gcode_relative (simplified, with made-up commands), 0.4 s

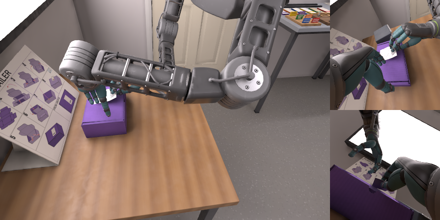R 475 134 828, 91 1 -42, 42 1 91, 0, tips 15 41 124, 21 53 125, 4 54 125, -12 51 121. L 523 227 852, -11 10 -99, -19 98 12, 74, tips 15 -2 124, 21 -91 125, 4 -92 125, -13 -92 121. Base. Camera 501 725 1275, -26 -67 -69, -94 34 2

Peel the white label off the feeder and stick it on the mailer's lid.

T1 G91 G1 X0.6 Y0.5 Z-6.9
T2 G91 G1 X-8.5 Y-50.8 Z-9.7 A0.2 B-4.0 C-5.6 S73.8
